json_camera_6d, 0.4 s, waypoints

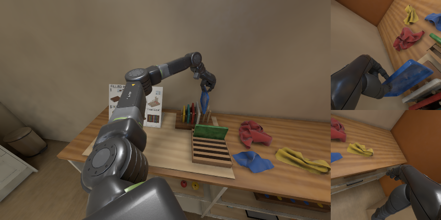R 534 234 174, 1 81 59, 86 -31 40, 96, tips 15 -12 123, 21 106 124, 4 106 125, -13 107 122, -28 104 102. L 257 -122 693, 9 61 79, -99 -4 14, 2, tips 15 -35 124, 16 -59 125, 7 -45 63, -10 -42 56, -22 -42 51. Base. Head 60 36. Camera 613, -2 -80 -59
{"right": {"position": [0.534, 0.234, 0.174], "rotation": [-0.506, -0.505, 0.699, 0.863, -0.310, 0.400], "gripper": 0.096, "thumb": [0.015, -0.012, 0.123], "index": [0.021, 0.106, 0.124], "middle": [0.004, 0.106, 0.125], "ring": [-0.013, 0.107, 0.122], "little": [-0.028, 0.104, 0.102]}, "left": {"position": [0.257, -0.122, 0.693], "rotation": [-0.113, 0.792, -0.600, -0.990, -0.037, 0.138], "gripper": 0.002, "thumb": [0.015, -0.035, 0.124], "index": [0.016, -0.059, 0.125], "middle": [0.007, -0.045, 0.063], "ring": [-0.010, -0.042, 0.056], "little": [-0.022, -0.042, 0.051]}, "base": [0.000, 0.000, 0.000], "head": [1.041, 0.625]}

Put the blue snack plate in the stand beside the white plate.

{"right": {"position": [0.534, 0.234, 0.174], "rotation": [-0.506, -0.507, 0.698, 0.863, -0.310, 0.399], "gripper": 0.096, "thumb": [0.015, -0.012, 0.123], "index": [0.021, 0.106, 0.124], "middle": [0.004, 0.106, 0.125], "ring": [-0.013, 0.107, 0.122], "little": [-0.028, 0.104, 0.102]}, "left": {"position": [0.260, -0.080, 0.724], "rotation": [-0.113, 0.792, -0.600, -0.990, -0.036, 0.138], "gripper": 0.000, "thumb": [0.016, -0.048, 0.120], "index": [0.018, -0.047, 0.120], "middle": [0.007, -0.045, 0.063], "ring": [-0.010, -0.042, 0.057], "little": [-0.022, -0.042, 0.051]}, "base": [0.000, 0.000, 0.000], "head": [1.041, 0.625]}
